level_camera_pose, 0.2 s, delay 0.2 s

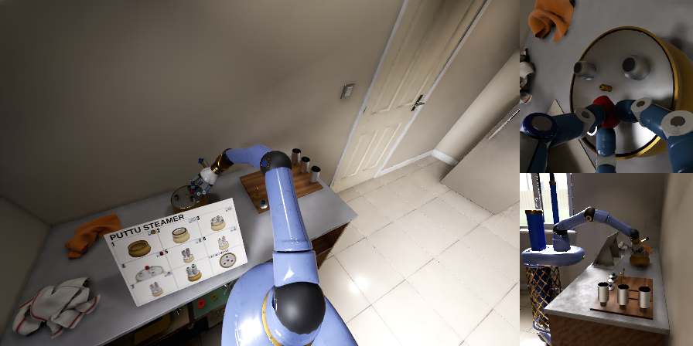R -321 643 573, -74 63 -24, 58 77 25, 13, tips 0 -10 146, 15 8 146, -14 8 146. Base. Camera 785, 0 68 73, 100 0 0
R420661393426563476558577525013t500500500i500500500m500500500 B500500500

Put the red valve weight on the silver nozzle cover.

R418658393442579481565559548000t500509495i487493493m513493493
